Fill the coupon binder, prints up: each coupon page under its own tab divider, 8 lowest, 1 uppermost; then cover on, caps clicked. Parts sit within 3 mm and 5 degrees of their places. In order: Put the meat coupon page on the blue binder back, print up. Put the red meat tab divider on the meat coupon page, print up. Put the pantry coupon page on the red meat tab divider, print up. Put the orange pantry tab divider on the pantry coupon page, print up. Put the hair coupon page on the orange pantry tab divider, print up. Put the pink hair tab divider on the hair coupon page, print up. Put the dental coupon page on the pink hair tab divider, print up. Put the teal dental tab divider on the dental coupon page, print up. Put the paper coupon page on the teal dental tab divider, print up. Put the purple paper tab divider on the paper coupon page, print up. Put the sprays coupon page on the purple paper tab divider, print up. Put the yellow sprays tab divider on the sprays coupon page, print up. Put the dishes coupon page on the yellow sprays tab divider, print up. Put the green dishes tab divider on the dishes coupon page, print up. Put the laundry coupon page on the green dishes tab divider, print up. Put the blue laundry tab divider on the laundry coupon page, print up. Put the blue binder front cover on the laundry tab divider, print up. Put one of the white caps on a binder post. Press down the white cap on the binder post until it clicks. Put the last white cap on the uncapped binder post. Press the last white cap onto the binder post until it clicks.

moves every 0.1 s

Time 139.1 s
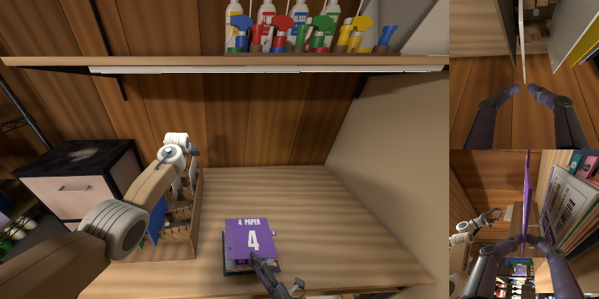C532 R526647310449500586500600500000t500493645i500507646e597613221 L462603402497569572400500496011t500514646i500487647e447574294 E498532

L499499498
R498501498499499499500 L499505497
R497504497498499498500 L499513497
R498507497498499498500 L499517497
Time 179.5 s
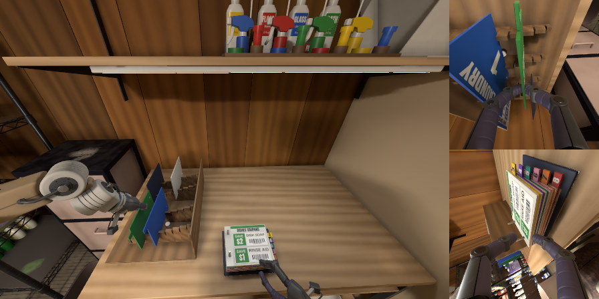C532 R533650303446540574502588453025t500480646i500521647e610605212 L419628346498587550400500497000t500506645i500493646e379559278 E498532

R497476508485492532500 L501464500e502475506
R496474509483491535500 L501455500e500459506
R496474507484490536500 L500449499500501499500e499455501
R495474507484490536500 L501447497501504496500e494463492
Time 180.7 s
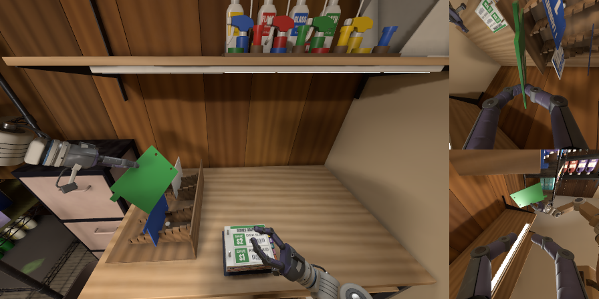C532 R526616312420455540463484408024t500480646i500520647e600613237 L431574344562561549422542546000t500506645i500493646e365543260 E498532

R488470510486492532500 L550506490510523475500
R483466513488494527500 L552508490510523474500
R483471512493496516500 L551509491510522475500
R486478510497498507500 L554510491510523475500
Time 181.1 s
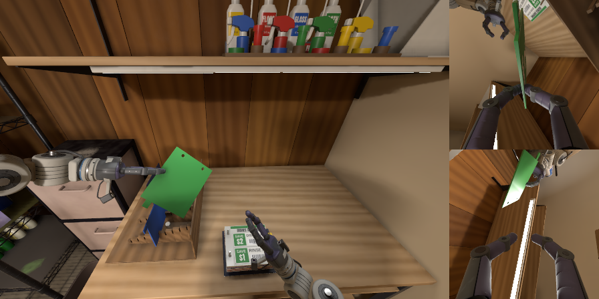C532 R519601318441432543488454412024t500480646i500520647e583618238 L456576339594523525467556576000t500506645i500493646e369555266 E498532

R494488506499500502500 L553509491509522476500
R499495501 L552508491509521477500
L540506493507516482500
L528504494505511488500
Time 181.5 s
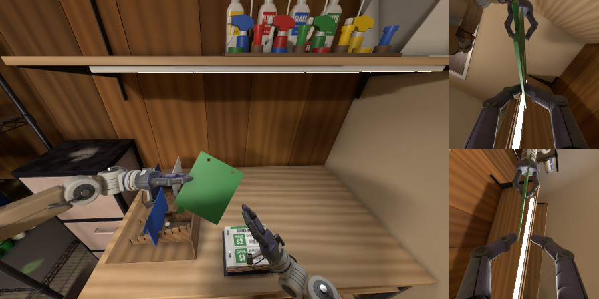C532 R517598320442431544489453413024t500480646i500520647e580618237 L476579335599490496509550586000t500506645i500493646e385570280 E498532

L514501496503505494500
hold
L500498498500500499500
hold
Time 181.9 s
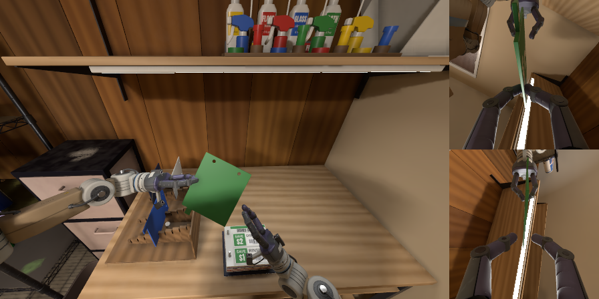C532 R517598319442431544489453412024t500480646i500520647e581618237 L479579334598484491516547587000t500506645i500493646e389573282 E498532

hold
R498496500t500505500i500494500
R494493501500499499500
R489488505t500505500i500494500
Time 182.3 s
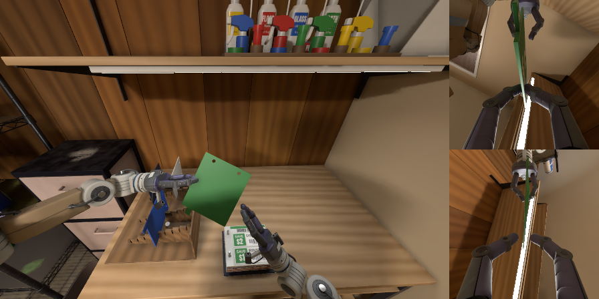C532 R516597320442432544489453412017t500483646i500517647e580618238 L479579334598484491516547587000t500506645i500493646e389573282 E498532

R487484508t500505500i500494500
R489485507t500505500i500494500
R493489504t500505500i500494499
R498495502t500505500i500494499
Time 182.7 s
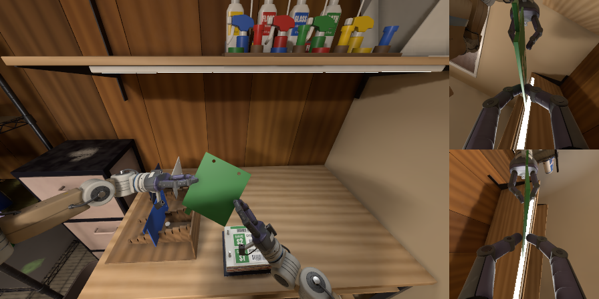C532 R511592323441432544490453412005t500489646i500510647e577619240 L479579334598484491516547587000t500506645i500493646e389573282 E498532

R501498500t500505500i500494500
R501499499t500501500i500499500
Rt500510495i500484492
Rt500520488i500469480
Rt500527482i500461471
Lt500480489i500532480
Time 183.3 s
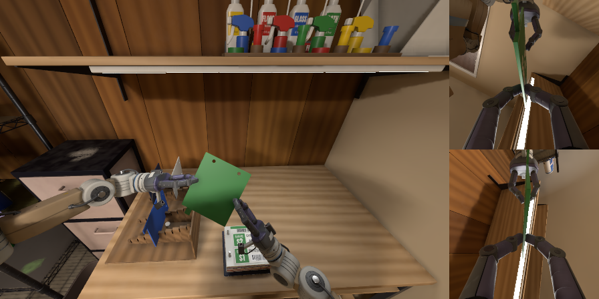C532 R511592324441432544490453412000t500493645i500507646e576618240 L479579334598484491516547587000t500506645i500493646e389573282 E498532

Rt500526483 Lt500493497i500512495
Rt500526484 Lt500501500i500499500
Lt500503500i500497500
Lt500504499i500495499
Lt500505500i500495500
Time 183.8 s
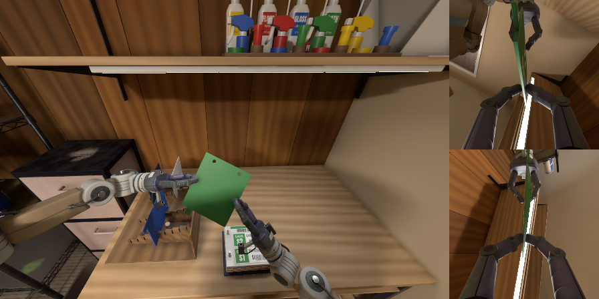C532 R511592324441432544490453412000t500493645i500507646e576618240 L479579334598484491516547587004t500510645i500490646e389573282 E498532

Lt500505500i500496500
hold
hold
hold
